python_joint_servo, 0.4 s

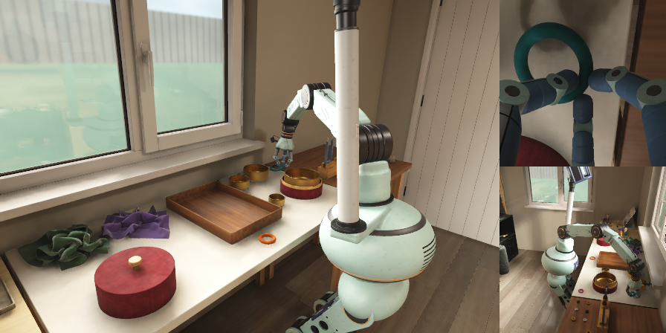R joints 34 62 52 13 60 81, 550 -358 48, 6 10 -99, -52 -85 -12, 12, tips 0 -13 147, 12 7 146, -13 8 146. Torso joints 274. Base. Camera -409 924 586, 64 -69 -33, -73 -69 2
arm.servo_j([0.599, 1.080, 0.915, 0.226, 1.046, 1.408])
arm.gripper.move(0.012)
arm.move_thumb(0.000, -0.013, 0.147)
arm.move_index(0.012, 0.007, 0.146)
arm.move_middle(-0.013, 0.008, 0.146)
torso.move(0.274)
base.move(0.000, 0.000, 0.000)

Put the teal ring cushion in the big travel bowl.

arm.servo_j([0.597, 0.946, 1.039, 0.187, 1.079, 1.174])
arm.gripper.move(0.000)
arm.move_thumb(0.000, -0.008, 0.144)
arm.move_index(0.008, 0.004, 0.144)
arm.move_middle(-0.009, 0.004, 0.144)
